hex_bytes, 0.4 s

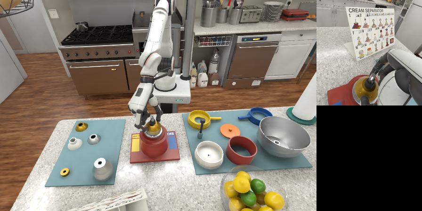R -42 573 547, 29 94 -19, -65 5 -76, 36, tips 23 27 163, 22 105 163, 9 64 90, -15 61 80, -31 59 73. Base. Camera 1653, -2 64 77, 100 3 0

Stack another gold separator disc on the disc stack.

7F0811804800800800D8B800800800800800800800800800800800800800800800800800800
